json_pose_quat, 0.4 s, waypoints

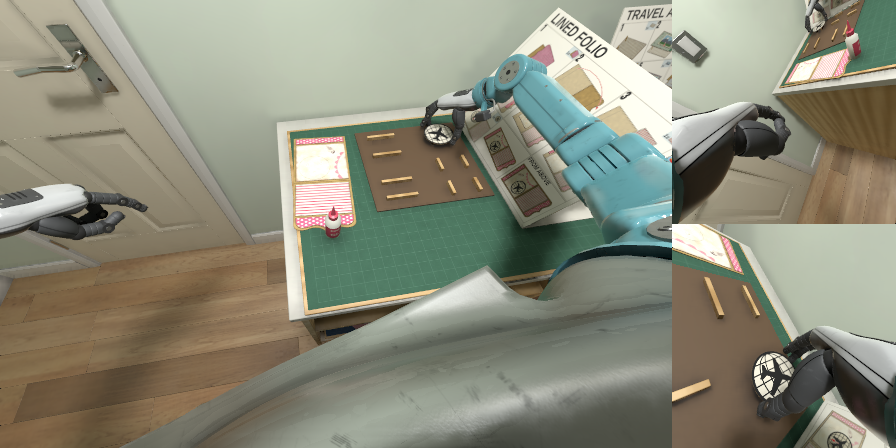R 547 -536 42, 0 0 -100, 97 26 0, 82, tips 15 1 124, 21 102 125, 4 93 125. L 471 237 158, 3 -3 -100, -64 76 -4, 0, tips 32 -78 94, 29 -110 121, 5 -40 64. Base. Camera 135 -28 531, 46 -21 -86, -41 -91 0
{"right": {"position": [0.547, -0.536, 0.042], "rotation": [0.000, -0.608, -0.794, 0.001], "gripper": 0.082, "thumb": [0.015, 0.001, 0.124], "index": [0.021, 0.102, 0.125], "middle": [0.004, 0.093, 0.125]}, "left": {"position": [0.471, 0.237, 0.158], "rotation": [0.008, -0.344, 0.939, -0.020], "gripper": 0.000, "thumb": [0.032, -0.078, 0.094], "index": [0.029, -0.110, 0.121], "middle": [0.005, -0.040, 0.064]}, "base": [0.000, 0.000, 0.000]}

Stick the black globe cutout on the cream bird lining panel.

{"right": {"position": [0.547, -0.536, 0.056], "rotation": [0.000, -0.607, -0.794, 0.001], "gripper": 0.080, "thumb": [0.015, 0.003, 0.124], "middle": [0.004, 0.092, 0.125]}}
